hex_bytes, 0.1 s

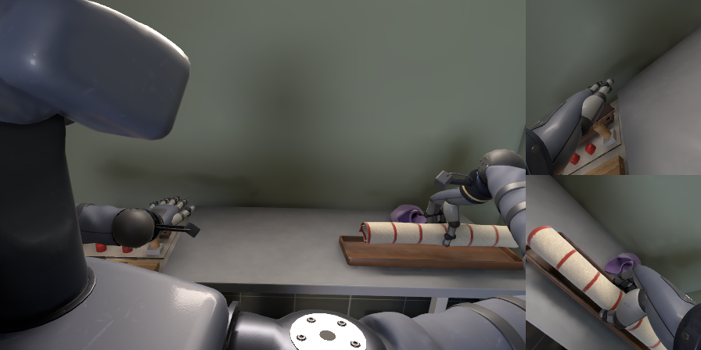R 422 380 694, 0 100 0, -13 0 99, 38, tips 17 16 125, 21 70 126, 4 68 126, -13 66 122, -28 64 109. L -210 422 729, 1 88 47, -3 47 -88, 29, tips 56 -104 74, 27 -144 97, 4 -153 102, -17 -145 97, -40 -123 85. Base. Camera 1320, 1 33 94, 100 -2 0

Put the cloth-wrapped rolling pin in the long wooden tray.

8008148438008017F2C28800800800800800800800800800800800800800800800800800800800800800B18800800800800800800800800800800800800800800800800800800
